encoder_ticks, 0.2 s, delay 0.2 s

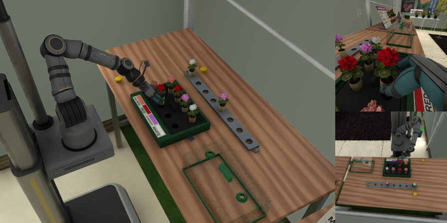R joints -95 48 -75 126 -11 34 150, 460 35 87, 65 -9 -76, -14 -99 0, 21, tips 12 21 105, 17 54 106, 3 55 105. Torso joints 532. Base. Camera -7 -993 1116, 31 64 -70, 90 -44 -1
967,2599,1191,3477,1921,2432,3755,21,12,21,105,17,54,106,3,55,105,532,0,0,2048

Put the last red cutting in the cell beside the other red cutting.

974,2607,1204,3481,1928,2422,3761,6,13,26,104,18,51,105,3,54,105,532,0,0,2048
